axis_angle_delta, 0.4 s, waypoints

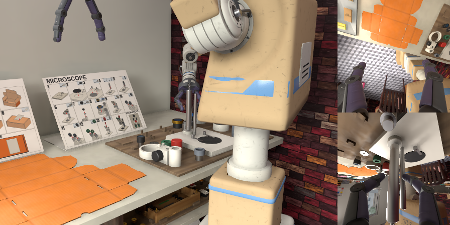R 353 -336 138, -33 69 -65, -90 -43 0, 39, tips 0 -28 146, 0 28 147. L 350 289 439, 0 0 -100, 0 -100 0, 126, tips 0 75 146, 0 -74 147. Base. Camera -214 899 452, 46 -86 -24, -88 -48 1

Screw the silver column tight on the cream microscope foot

right position: -0.1 0.2 6.1; rotation: -0.75 -0.60 0.28 24.4; gripper: 3.9; thumb: 0.0 0.0 0.0; index: 0.0 0.0 0.0
left position: 0.0 0.0 0.0
base: 0.0 0.0 0.0
